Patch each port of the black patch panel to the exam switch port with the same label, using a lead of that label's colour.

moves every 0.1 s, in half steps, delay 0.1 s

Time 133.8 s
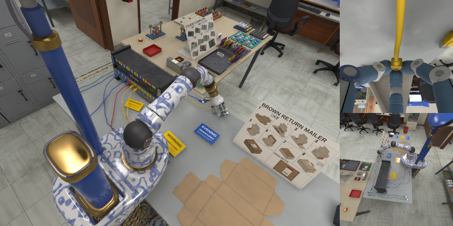C550 R606721437551577461583468545006t500486645i511508645m495503645e534626408

R498496487500504500500
R497490472500508500500t500510495i489489493m510494493e497480495
R495482449500514500500e498466487
R494476429501522502500e503456479
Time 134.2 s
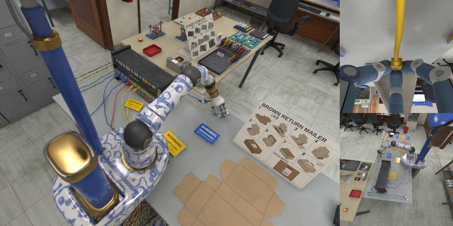C550 R605720433549577459585468542006t500486645i511508645m495502645e534624407

R494468411501526502500t500511494i488489492m511494493
R492466403498530501500t500513493i486487490m513493491
R490468404498530501500t500514492i484486488m515491489
R491468406498530501500t500515492i483486488
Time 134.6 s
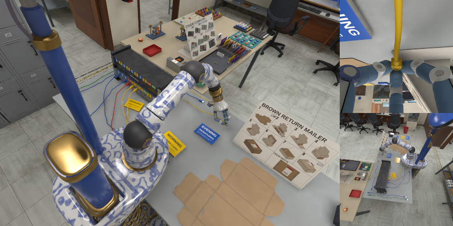C550 R603713413540577450592468524006t500486645i511508646m495503645e535613401

R493470405500528500500m515491489
R495474404500528500500i483485488
R496480403499528503500t500512494i487487491m512493492e507472465
R498488398499526503500t500511494i489488492m510494493
